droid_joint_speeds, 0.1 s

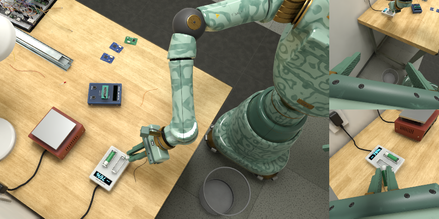R joints 100 43 -122 83 -159 76 84, 640 -410 93, 57 -51 -65, -66 -75 1, 12. L joints 78 48 -55 131 -126 82 -16, 427 73 282, 40 -63 -67, -91 -36 -20, 110. Torso joints 373. Camera 806 -241 1029, -35 -16 -92, -53 85 5

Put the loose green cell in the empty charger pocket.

[-0.24, 0.34, 0.23, -0.39, 0.21, -1.74, -0.58, 1.00, -0.02, 0.01, 0.00, 0.01, 0.00, -0.02, 0.00, 0.00, 0.000]
